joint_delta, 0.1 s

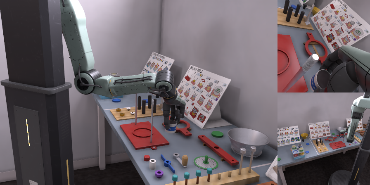R joints 82 7 96 35 -91 -71, 263 -419 107, 0 0 -100, 99 -12 0, 44, tips 20 23 149, 30 86 150, 8 86 150, -13 49 71. Torso joints 786. Base. Camera -830 -785 600, 86 42 -29, 45 -90 2

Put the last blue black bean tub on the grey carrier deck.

R445473582480501599485t501513498i499494499m500494498r500501497
